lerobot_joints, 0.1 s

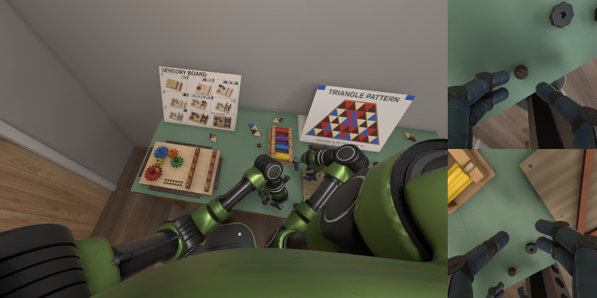R joints 50 -11 129 44 -111 110, 319 -394 122, 0 1 -100, -77 -64 0, 31, tips 0 -24 145, 12 23 147, -12 23 146. L joints -62 15 91 41 -100 102, 240 -232 68, 0 0 -100, -86 -51 0, 31, tips 0 25 145, 12 -23 146, -12 -24 147. Torso joints 650. Base. Camera 97 -13 838, 48 -8 -87, -16 -99 0
{"right_j1.pos": 49.8, "right_j2.pos": -10.9, "right_j3.pos": 129.2, "right_j4.pos": 43.7, "right_j5.pos": -111.3, "right_j6.pos": 109.6, "right_grip.pos": 24, "right_thumb_x.pos": 0.0, "right_thumb_y.pos": -24.4, "right_thumb_z.pos": 145.5, "right_index_x.pos": 11.5, "right_index_y.pos": 23.5, "right_index_z.pos": 146.8, "right_middle_x.pos": -11.5, "right_middle_y.pos": 23.3, "right_middle_z.pos": 146.5, "left_j1.pos": -62.1, "left_j2.pos": 14.5, "left_j3.pos": 90.7, "left_j4.pos": 40.7, "left_j5.pos": -99.8, "left_j6.pos": 102.0, "left_grip.pos": 25, "left_thumb_x.pos": 0.0, "left_thumb_y.pos": 24.8, "left_thumb_z.pos": 145.4, "left_index_x.pos": 11.5, "left_index_y.pos": -23.2, "left_index_z.pos": 146.3, "left_middle_x.pos": -11.5, "left_middle_y.pos": -23.5, "left_middle_z.pos": 146.6, "t1.pos": 650.4, "forward.pos": 0.0, "left.pos": 0.0, "turn_left.pos": 0.0}

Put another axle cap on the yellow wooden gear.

{"right_j1.pos": 49.8, "right_j2.pos": -10.9, "right_j3.pos": 129.2, "right_j4.pos": 43.7, "right_j5.pos": -111.3, "right_j6.pos": 109.6, "right_grip.pos": 24, "right_thumb_x.pos": 0.0, "right_thumb_y.pos": -24.3, "right_thumb_z.pos": 145.3, "right_index_x.pos": 11.5, "right_index_y.pos": 23.6, "right_index_z.pos": 146.7, "right_middle_x.pos": -11.5, "right_middle_y.pos": 23.4, "right_middle_z.pos": 146.4, "left_j1.pos": -62.1, "left_j2.pos": 14.0, "left_j3.pos": 89.3, "left_j4.pos": 40.5, "left_j5.pos": -98.4, "left_j6.pos": 100.7, "left_grip.pos": 25, "left_thumb_x.pos": 0.0, "left_thumb_y.pos": 24.1, "left_thumb_z.pos": 145.1, "left_index_x.pos": 11.5, "left_index_y.pos": -23.3, "left_index_z.pos": 146.3, "left_middle_x.pos": -11.5, "left_middle_y.pos": -23.2, "left_middle_z.pos": 146.6, "t1.pos": 650.3, "forward.pos": 0.0, "left.pos": 0.1, "turn_left.pos": 0.0}
